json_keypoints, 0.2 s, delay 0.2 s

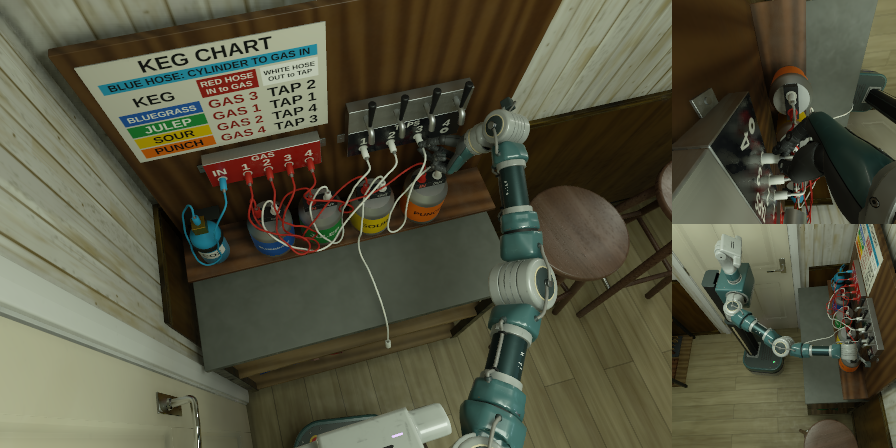R 749 -246 1122, 52 78 -33, -29 -21 -94, 0, tips 7 37 123, 24 50 126, 7 53 127, -10 41 62, -22 40 56. Base. Camera 129 40 2057, 42 -5 -91, -11 -99 0
{"arm": {"points": [686.6, -339.8, 1162.4, 752.2, -243.5, 1131.7, 746.4, -247.8, 1112.7], "thumb": [6.8, 36.6, 123.4], "index": [24.3, 50.4, 125.6], "middle": [7.3, 53.3, 127.2], "ring": [-9.8, 41.0, 61.8], "little": [-21.7, 39.6, 55.8]}, "base": [0.0, 0.0, 0.000]}

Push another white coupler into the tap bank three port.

{"arm": {"points": [681.4, -338.0, 1160.6, 747.2, -241.8, 1130.5, 741.6, -245.9, 1111.7], "thumb": [15.9, 51.6, 119.4], "index": [22.3, 43.2, 122.6], "middle": [5.3, 42.3, 121.2], "ring": [-9.8, 42.2, 58.4], "little": [-20.7, 40.8, 53.4]}, "base": [0.8, 0.1, 0.002]}
